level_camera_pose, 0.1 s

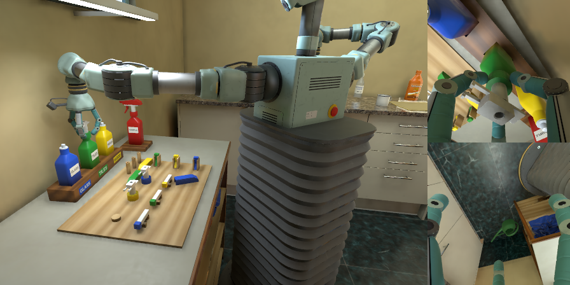R 492 182 1309, 0 100 0, -86 0 -51, 142, tips 0 -82 147, 71 41 147, -71 41 147. L -474 315 888, 0 100 0, -95 0 31, 36, tips 0 26 146, 22 -13 146, -23 -13 146. Base. Camera 494, 1 36 93, 100 -2 0
R623545577500600500414500449142t500500500i500500500m500500500 L382579472500600500405500531036t500500500i500500500m500500500 B500500500

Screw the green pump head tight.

R623546577500600500414500449142 L382579472500600500403500475039t500502500i502499500m498500500
